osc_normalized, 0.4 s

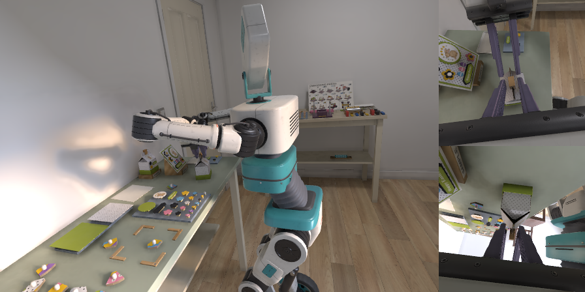R 441 -91 971, -31 76 -57, -93 -37 0, 30. L 423 -55 976, 24 -58 -78, -93 -38 0, 28. Base. Camera -250 949 1377, 46 -84 -29, -89 -45 -12

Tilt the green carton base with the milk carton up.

[0.067, -0.170, 0.107, -0.027, -0.004, -0.011, 0.54, -0.002, -0.002, 0.197, 0.014, -0.006, -0.042, 0.57, 0.000, 0.000, 0.000]
